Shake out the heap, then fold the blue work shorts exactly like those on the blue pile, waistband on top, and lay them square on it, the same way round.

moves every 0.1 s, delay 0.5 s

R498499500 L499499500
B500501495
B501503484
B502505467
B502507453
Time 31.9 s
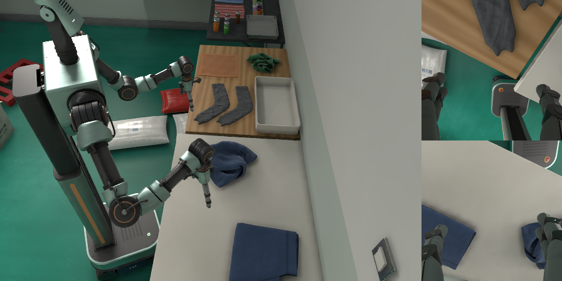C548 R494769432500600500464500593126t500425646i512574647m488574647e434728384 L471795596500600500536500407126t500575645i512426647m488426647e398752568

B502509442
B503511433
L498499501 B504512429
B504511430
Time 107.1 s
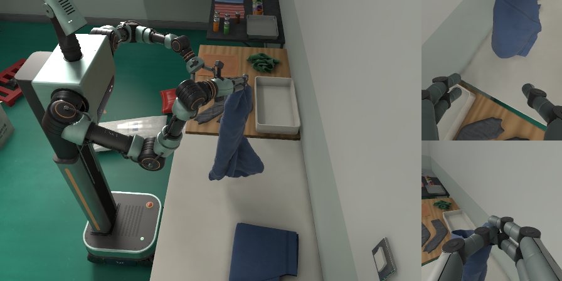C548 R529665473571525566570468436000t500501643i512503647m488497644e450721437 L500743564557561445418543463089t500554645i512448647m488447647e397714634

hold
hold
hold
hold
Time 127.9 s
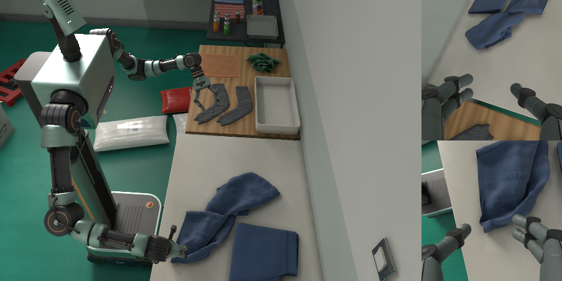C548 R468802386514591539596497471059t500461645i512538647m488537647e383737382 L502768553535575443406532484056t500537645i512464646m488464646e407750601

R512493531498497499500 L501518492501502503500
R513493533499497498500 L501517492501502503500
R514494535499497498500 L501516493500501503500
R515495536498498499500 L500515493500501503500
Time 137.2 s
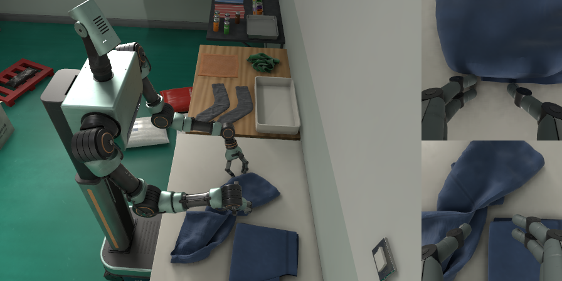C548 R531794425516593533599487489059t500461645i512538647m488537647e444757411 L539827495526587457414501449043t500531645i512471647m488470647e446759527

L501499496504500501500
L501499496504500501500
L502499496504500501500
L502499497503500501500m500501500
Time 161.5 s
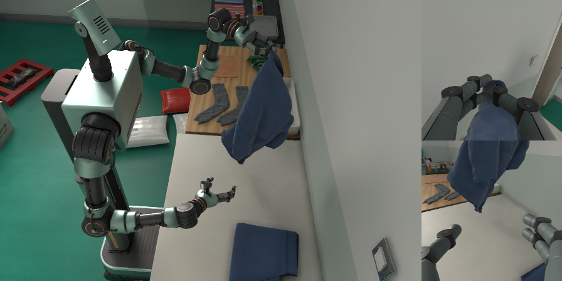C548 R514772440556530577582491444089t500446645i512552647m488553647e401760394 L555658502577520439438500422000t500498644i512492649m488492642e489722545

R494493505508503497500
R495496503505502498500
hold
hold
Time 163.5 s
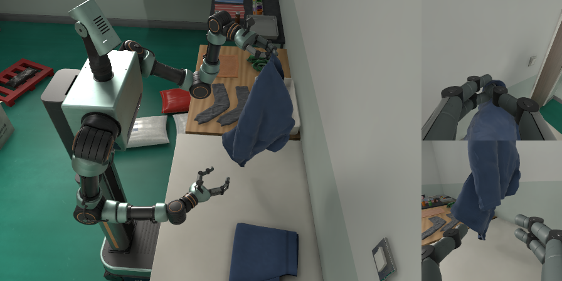C548 R511765446568503574574500432064t500459645i512539646m488540646e392760405 L555658497577520439438500422000t500498644i512492649m488492642e490722538

R501499502501501499500 L497498494
R501499502 L497498494
R501499502 L498498494
R501498502500501500500 L498499495
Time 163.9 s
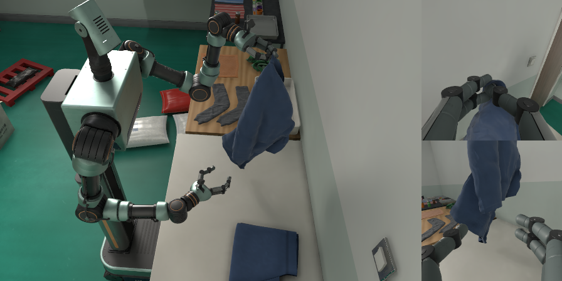C548 R513765447568503573573500431069t500456645i512543646m488542647e393760407 L555658494577520439438500422000t500498644i512492649m488492642e490723534

R501498502 L498499495
R501499502500501499500 L498499496
R501499502 L498498496
R501499502 L498498496
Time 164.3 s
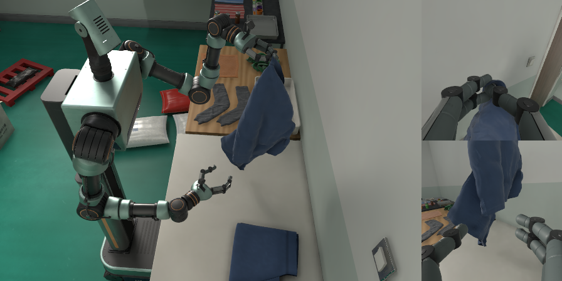C548 R514765448570501572572500430070t500456645i512543646m488543647e393761409 L554658492577520439438500422000t500498644i512492649m488492642e490723529

R500499502501500500500 L498498496
hold
hold
R499499500
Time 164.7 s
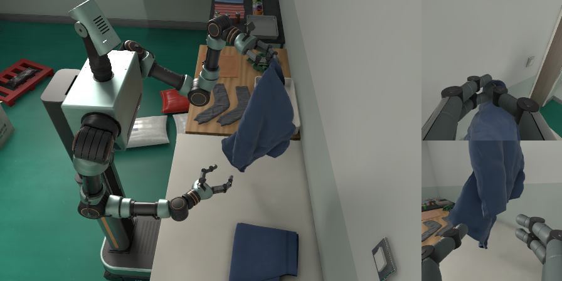C548 R515765449571501571571500429070t500456645i512543646m488543647e394761411 L554658490577520439438500422000t500498644i512492649m488492642e490723526

hold
hold
hold
hold
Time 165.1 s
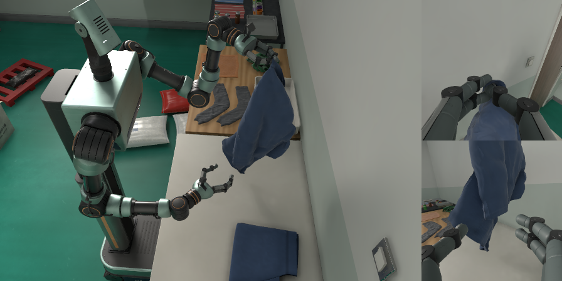C548 R515765449571500571571500429070t500456645i512543646m488543647e394761412 L554658488577520439438500422000t500498644i512492649m488492642e490723524

hold
hold
hold
hold
hold
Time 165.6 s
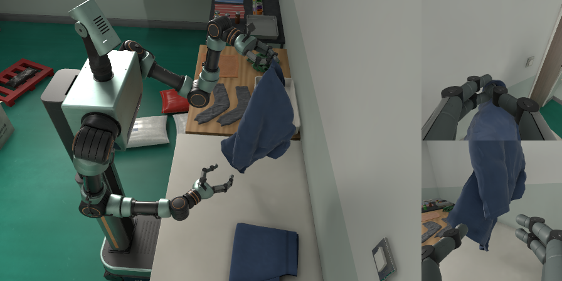C548 R515765449571500571571500429070t500456645i512543646m488543647e394761412 L554658488577520439438500422000t500498644i512492649m488492642e490723524

hold
hold
hold
hold
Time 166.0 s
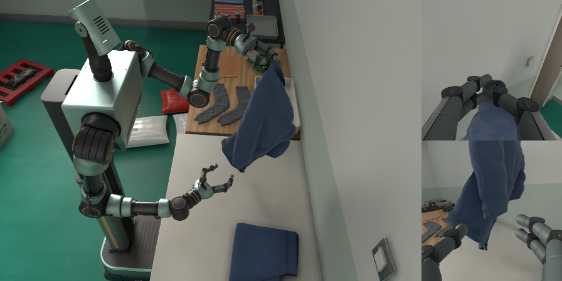C548 R515765449571500571571500429070t500456645i512543646m488543647e394761412 L554658488577520439438500422000t500498644i512492649m488492642e490723524

hold
hold
hold
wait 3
R502499505500499500500
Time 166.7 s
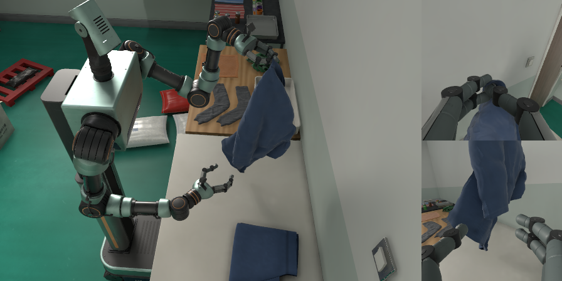C548 R515765449571500571571500429070t500456645i512543646m488543647e394761412 L554658488577520439438500422000t500498644i512492649m488492642e490723524

R506499509500497499500
R508499511500496499500 L498499500
R509498512499496500500
R511498514500496500500
R512498515500495500500
R512499515500496500500
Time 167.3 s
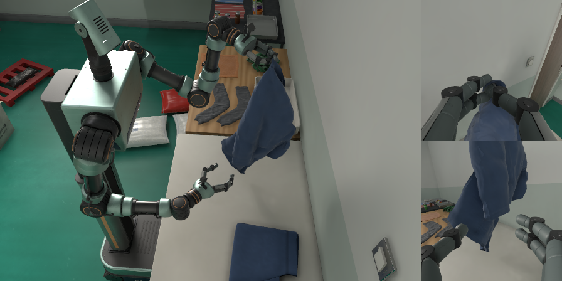C548 R516765451570500572572500430070t500456645i512543646m488543647e395761413 L554658488577520439438500422000t500498644i512492649m488492642e490723524

R512499514
R511499513500499500500
R511498512
R510498510
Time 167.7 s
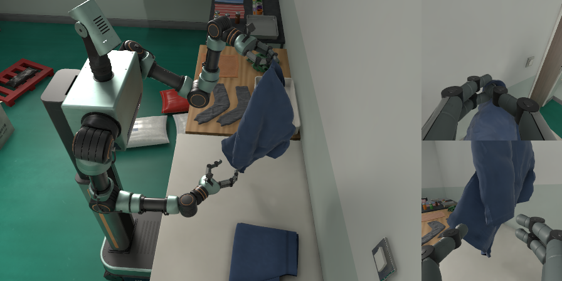C548 R521765456565499576576500435070t500456645i512543646m488543647e402762417 L554658488577520439438500422000t500498644i512492649m488492642e490723524

R508498508
R504499505
hold
L498498500
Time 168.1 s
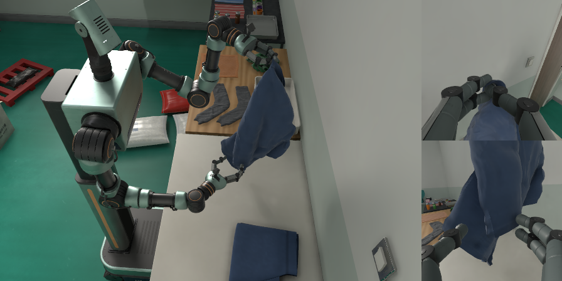C548 R526765462563499578578500437070t500456645i512543646m488543647e409763422 L554658488577520439438500422000t500498644i512492649m488492642e490723524

hold
hold
hold
hold
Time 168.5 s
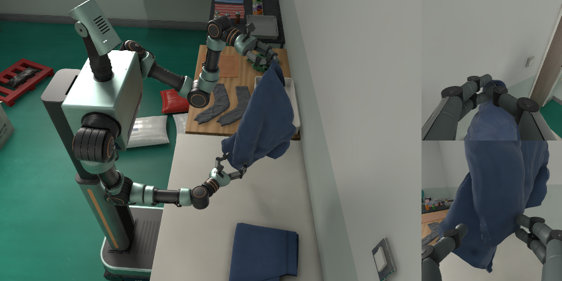C548 R530765465563500578578500437070t500456645i512543646m488543647e413762426 L554658488577520439438500422000t500498644i512492649m488492642e490723524

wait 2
Rt500502500i500498500m500498500
Rt500505500i500495500m500495500
hold
Rt500505500i500495500m500495500
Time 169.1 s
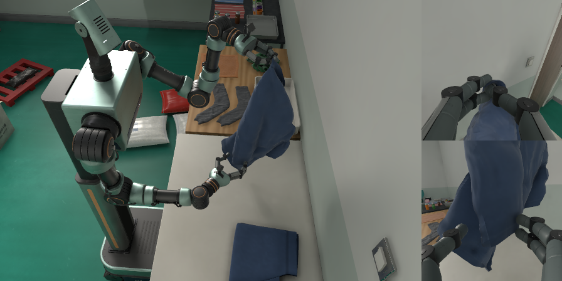C548 R529765465563500578578500437070t500456645i512543646m488543647e413762426 L554658488577520439438500422000t500498644i512492649m488492642e490723524

Rt500505500i500495500m500495500
Rt500505500i500495500m500495500
Rt500505500i500495500m500495500
Rt500505500i500495500m500495500
Rt500505500i500495500m500495500
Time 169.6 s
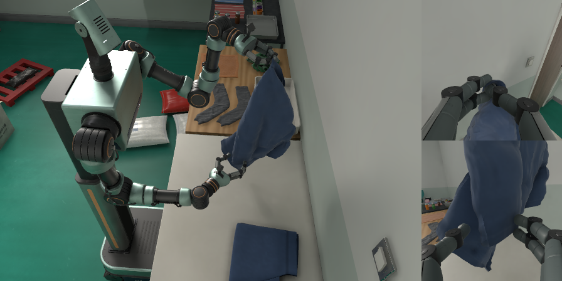C548 R529765465563500578578500437062t500460645i512539646m488539647e413762426 L554658488577520439438500422000t500498644i512492649m488492642e490723524

Rt500505500i500495500m500495500
Rt500505500i500495500m500495500
Rt500505500i500495500m500495500
Rt500505500i500495500m500495500
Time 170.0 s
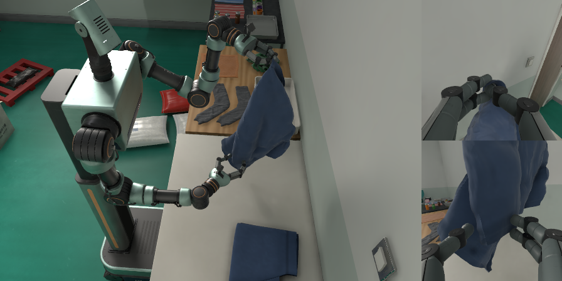C548 R529765465563500578578500437051t500466645i512534646m488534647e413762426 L554658488577520439438500422000t500498644i512492649m488492642e490723524

Rt500505500i500495500m500495500
Rt500505500i500495500m500495500
Rt500505500i500495500m500495500
Rt500504500i500495500m500495500
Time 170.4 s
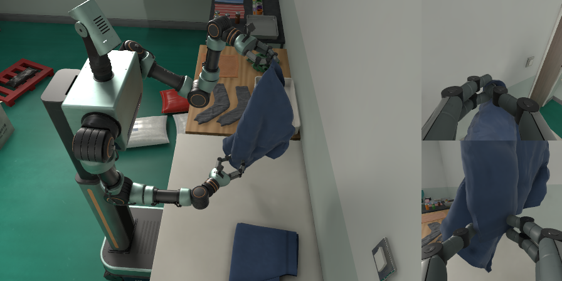C548 R529765465563500578578500437040t500471645i512528646m488528647e413762426 L554658488577520439438500422000t500498644i512492649m488492642e490723524

Rt500504500i500495500m500495500
Rt500504500i500495500m500495500
Rt500504500i500495500m500495500
Rt500504500i500495500m500495500
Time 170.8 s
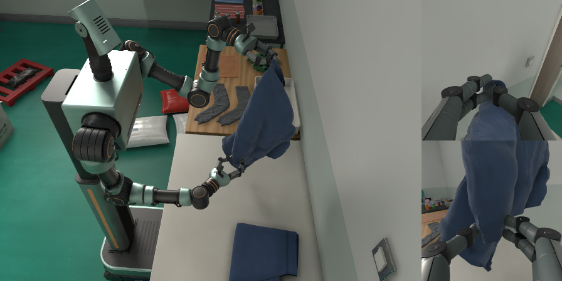C548 R529765465563500578578500437028t500477645i512523646m488522647e413762426 L554658488577520439438500422000t500498644i512492649m488492642e490723524

Rt500504500i500495500m500494500
Rt500504500i500495500m500494500
Rt500504500i500495500m500494500
Rt500504500i500495500m500494500
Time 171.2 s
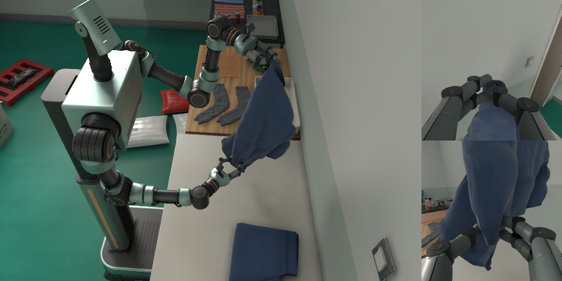C548 R529765465563500578578500437018t500482645i512517646m488517647e413762426 L554658488577520439438500422000t500498644i512492649m488492642e490723524

Rt500504500i500495500m500494500
Rt500504500i500495500m500494500
Rt500505500i500494500m500494499
Rt500505500i500494500m500494499
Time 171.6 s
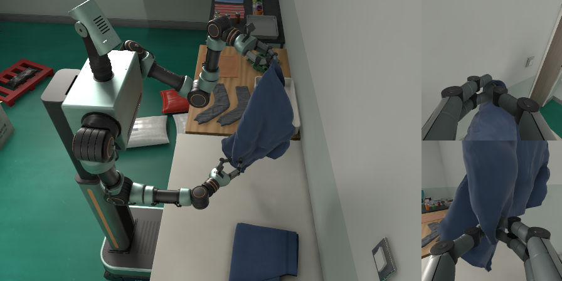C548 R529765465563500578578500437007t500487645i512512647m488510647e413762426 L554658488577520439438500422000t500498644i512492649m488492642e490723524

Rt500504499i500493499
Rt500511495i500491496m500489496
Rt500523487i500482490m500480490
Rt500533479i500474484m500472484
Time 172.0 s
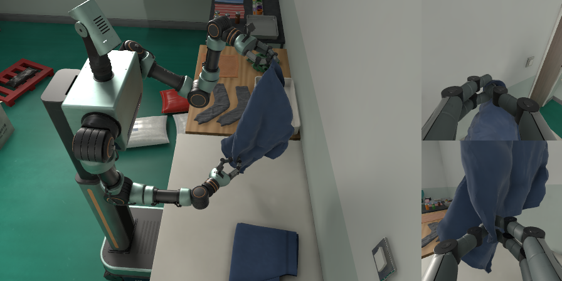C548 R529765465563500578578500437000t500490646i512507647m488506648e413762426 L554658488577520439438500422000t500498644i512492649m488492642e490723524

Rt500533479m500472483
hold
hold
hold
hold
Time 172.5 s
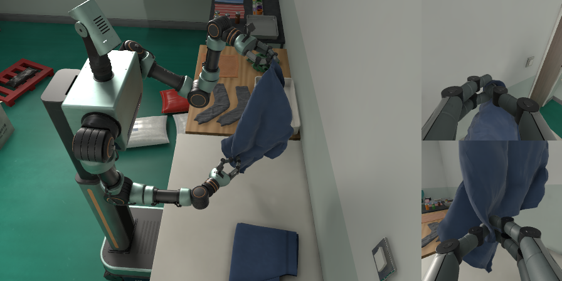C548 R529765465563500578578500437000t500491646i512504647m488504648e413762426 L554658488577520439438500422000t500498644i512492649m488492642e490723524

hold
hold
hold
hold
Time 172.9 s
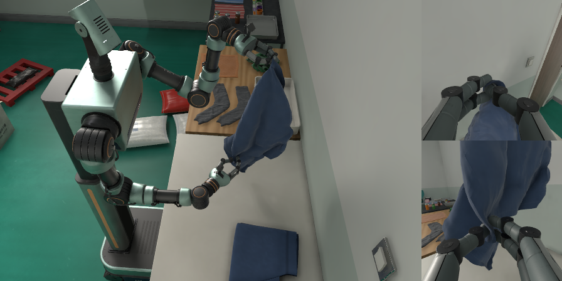C548 R529765465563500578578500437000t500492646i512503647m488504648e413762426 L554658488577520439438500422000t500498644i512492649m488492642e490723524

hold
hold
hold
hold
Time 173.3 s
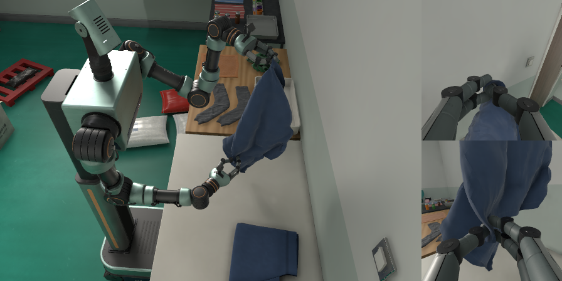C548 R529765465563500578578500437000t500492646i512503647m488504648e413762426 L554658488577520439438500422000t500498644i512492649m488492642e490723524

hold
hold
hold
hold
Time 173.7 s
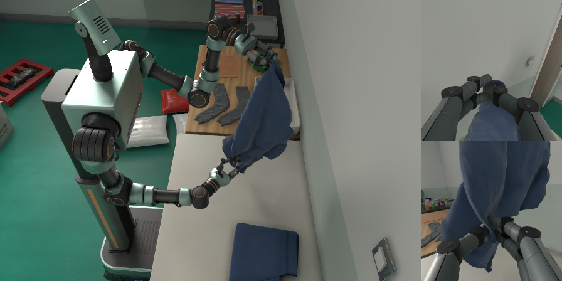C548 R529765465563500578578500437000t500492646i512503647m488504648e413762426 L554658488577520439438500422000t500498644i512492649m488492642e490723524

hold
hold
hold
hold
hold
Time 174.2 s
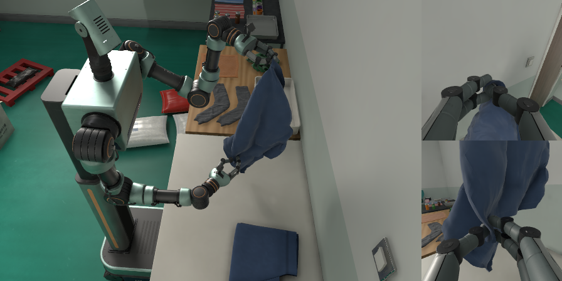C548 R529765465563500578578500437000t500492646i512503647m488504648e413762426 L554658488577520439438500422000t500498644i512492649m488492642e490723524

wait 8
R499498499499500500500
R500494492 L497498504
R501489485498501500500 L496498508501501499500
R502487481497501501500 L496499510502501499500
R503485480497501501500 L496499511502501499500
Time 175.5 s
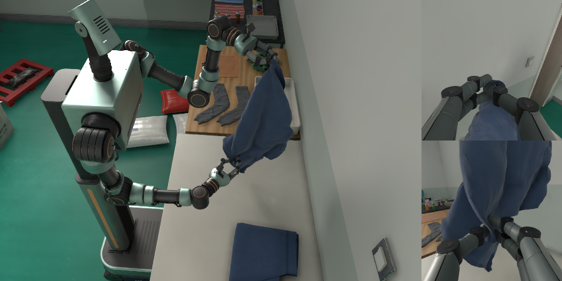C548 R529765465563500578578500437000t500492646i512503647m488504648e413762426 L554658488577520439438500422000t500498644i512492649m488492642e490723524

R503485480497501501500 L496498511502501500500
R503484480497501500500 L496498511502501500500
R502483480497501500500 L496499511502501499500
R502482479497501501500 L495499511502501499500
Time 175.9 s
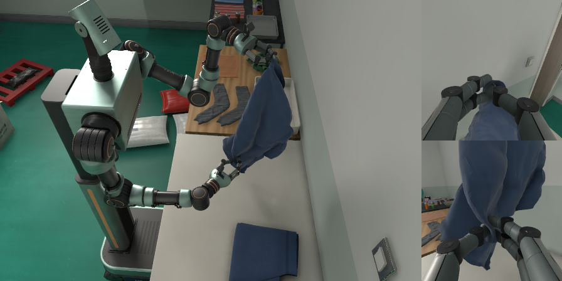C548 R530763462563501578578499437000t500492646i512503647m488504648e413763423 L554658490576520439437501422000t500498644i512492649m488492642e490723526

R502481479496501501500 L495499511502502499500
R503480479496502500500 L496499511502502499500
R503479479496502501500 L496499512503501500500
R502478479496501501500 L496500512503501500500
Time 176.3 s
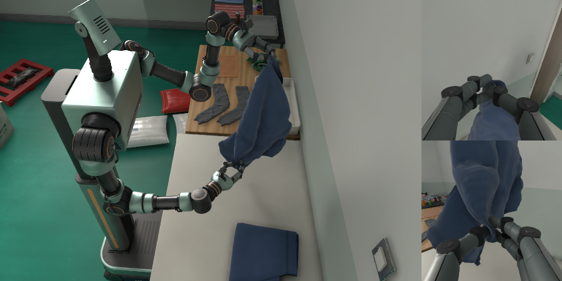C548 R532757453564506577577497436000t500492646i512503647m488504648e415763414 L553658495576522438436503423000t500498644i512492649m488492642e491722534

R502476479496501501500 L496499512503501499500
R502476479496502501500 L496500512502502499500
R502474481496502501500 L495499511502502499500
R501473482496501501500 L495500511503502499500
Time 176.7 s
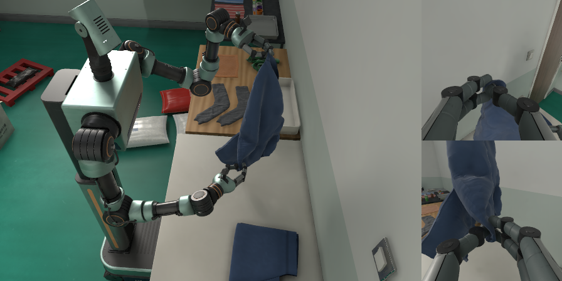C548 R533749444565511575576494435000t500492646i512503647m488504648e418762402 L551658499574523437435507425000t500498644i512492649m488492642e490721543

R501471482495501500500 L495500511503502499500
R501472483495501499500 L496500511503502499500
R501470484495502499500 L496501511504502499500
R500470485496502500500 L496501510504502499500
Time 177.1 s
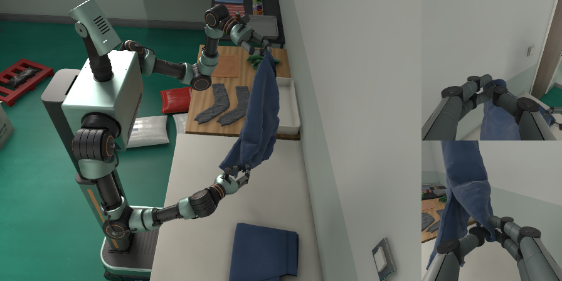C548 R535740435566517573575492434000t500492646i512503647m488504648e422759389 L550659504573525437433510426000t500498644i512492649m488492642e489720551

R500470485496501500500 L496502509503503499500
R500469485496501500500 L496502509503503499500
R500468486495501499500 L496503509504502499500
R500469488495501499500 L496503509503502499500
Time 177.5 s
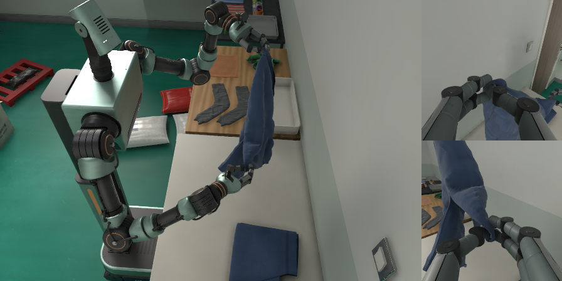C548 R536729427567522570574487434000t500492646i512503647m488504648e427752376 L549659509572528436431514429000t500498644i512492649m488492642e487719559

R500470489496501500500 L496503508503503499500
R499470489496501500500 L497503508503503499500
R499470490496501499500 L497503507503502499500
R499471491497501499500 L496503507503502499500
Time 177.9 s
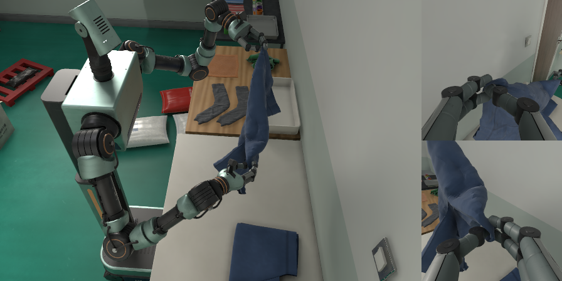C548 R537716421569527567572483433000t500492646i512503647m488504648e432744365 L548661513570530435429519432000t500498644i512493649m488492642e485718566

R499472492497501500500 L496503506503502499500
R499472493496501500500 L497503506503502499500
R499473494496501500500 L497504505
R499474495497501500500 L497504505502501500500
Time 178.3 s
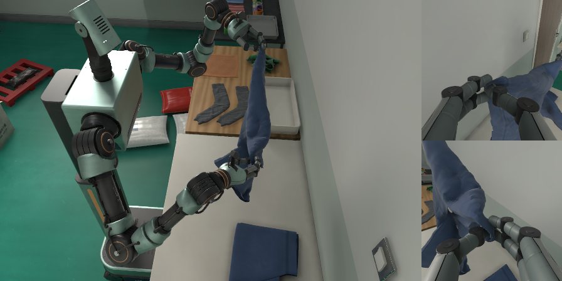C548 R538703416570531564571478433000t500492646i512503647m488504648e438735358 L547663516568533434426523436000t500498644i512493649m488492642e482717571

R499475495497501500500 L497503504503502500500
R498475495497501499500 L497502504503502499500
R498476496497501499500 L497503504502501499500
R498477497 L497503503502501499500
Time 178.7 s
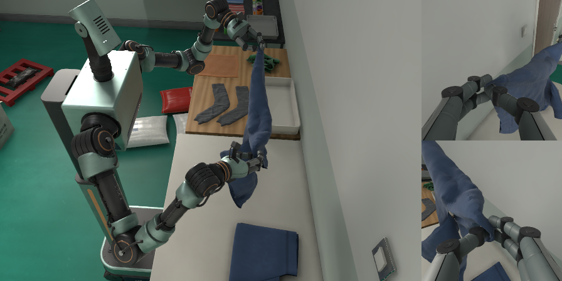C548 R538691412571534562570474434000t500492646i512503647m488504648e445728356 L546665518566535434425527440000t500498644i512493649m488492642e480716575

R498485499499500500500
hold
hold
R498499499
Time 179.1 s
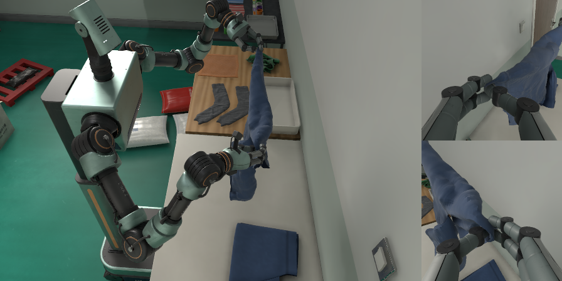C548 R538681410572537559569471434000t500492646i512503647m488504648e453723357 L546667520565537433424529442000t500498644i512493649m488492642e479716577

hold
L498499501
B499504500
L498499501 B496516500
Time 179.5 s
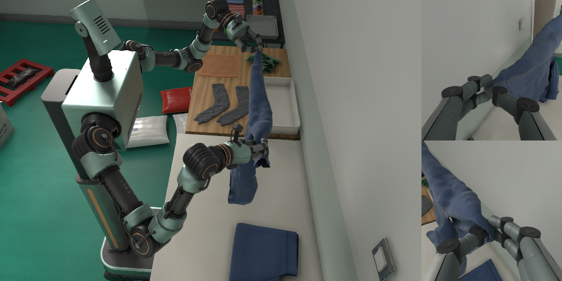C548 R538675409572538558569469434000t500492646i512503647m488504648e458720359 L546668521564538434423531444000t500498644i512493649m488492642e478717578

B493532500
B490545500
B489551500
B489550500
